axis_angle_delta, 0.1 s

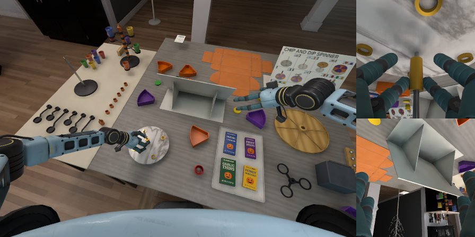R 523 -299 340, 58 27 -76, -43 90 0, 112, tips 19 -66 131, 19 66 131, -19 66 131, -19 -66 131. L 454 180 69, 25 -47 -85, 87 49 -1, 43, tips 19 30 131, 19 -30 131, -19 -15 133, -19 16 133. Base. Head 0 57. Camera 124 -1 809, 54 0 -84, 0 -100 0

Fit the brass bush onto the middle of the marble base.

right position: 0.0 0.0 0.0; thumb: 0.0 0.0 0.0; index: 0.0 0.0 0.0; middle: 0.0 0.0 0.0; ring: 0.0 0.0 0.0
left position: 0.0 0.1 -1.4; rotation: 0.64 -0.57 0.51 0.3; gripper: 4.4; thumb: 0.0 0.0 0.0; index: 0.0 0.0 0.0; middle: 0.0 1.2 -0.5; ring: 0.0 -1.4 -0.5
head: -0.1 0.0
